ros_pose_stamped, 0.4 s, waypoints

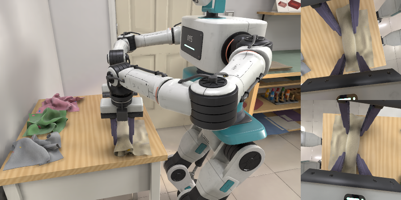R 417 44 826, -1 24 -97, 100 -8 -3, 43. L 426 144 825, 0 -18 -98, -100 9 -2, 42. Base. Camera 470 790 1270, -19 -89 -41, -98 21 0
right_pose: {position: {x: 0.4175, y: 0.0444, z: 0.8257}, orientation: {x: -0.729, y: -0.674, z: -0.078, w: 0.091}}
right_gripper: {position: 0.0434}
left_pose: {position: {x: 0.4260, y: 0.1439, z: 0.8255}, orientation: {x: 0.673, y: -0.734, z: 0.066, w: 0.059}}
left_gripper: {position: 0.0419}
base: {forward: 0.0000, left: 0.0000, turn_left: 0.000}

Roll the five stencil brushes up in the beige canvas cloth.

right_pose: {position: {x: 0.4172, y: 0.0447, z: 0.8305}, orientation: {x: -0.730, y: -0.673, z: -0.079, w: 0.091}}
right_gripper: {position: 0.0401}
left_pose: {position: {x: 0.4259, y: 0.1442, z: 0.8302}, orientation: {x: 0.674, y: -0.734, z: 0.066, w: 0.059}}
left_gripper: {position: 0.0398}
base: {forward: -0.0001, left: 0.0000, turn_left: 0.000}
